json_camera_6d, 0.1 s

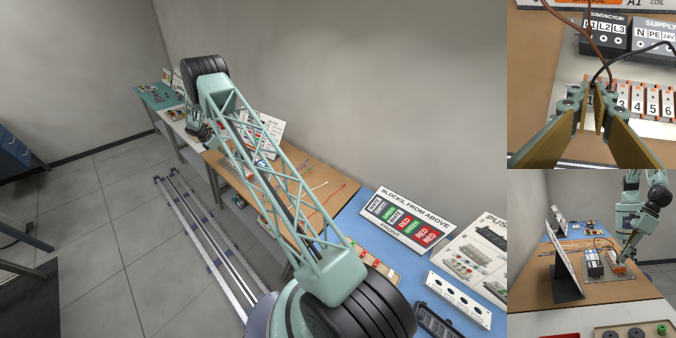R -195 -106 1223, 39 38 84, 66 52 -54, 8. Base. Head -20 44. Camera 861, 0 -72 -70
{"arm": {"position": [-0.195, -0.106, 1.223], "rotation": [0.642, -0.766, 0.049, 0.661, 0.519, -0.542], "gripper": 0.008}, "base": [0.000, 0.000, 0.000], "head": [-0.351, 0.769]}

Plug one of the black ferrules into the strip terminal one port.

{"arm": {"position": [-0.193, -0.100, 1.228], "rotation": [0.643, -0.764, 0.052, 0.661, 0.519, -0.542], "gripper": 0.000}, "base": [0.000, 0.000, 0.000], "head": [-0.350, 0.769]}
